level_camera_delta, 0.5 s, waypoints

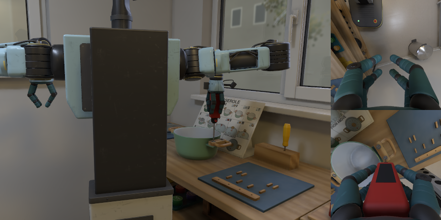R 221 192 1184, -1 100 0, 10 0 -100, 35, tips 19 -26 130, 19 26 130, -19 25 131, -19 -26 131. L -482 155 1061, 0 100 0, -96 0 -27, 16, tips 19 16 131, 19 -16 131, -19 -16 131, -19 16 131. Base. Camera 446, 0 16 99, 100 -1 0

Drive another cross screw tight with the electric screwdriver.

R500500500499500500486t500523492i502464482m502467485r502535483 L500500500500500499499t500500500i500500500m500500500r500499499 B500500500
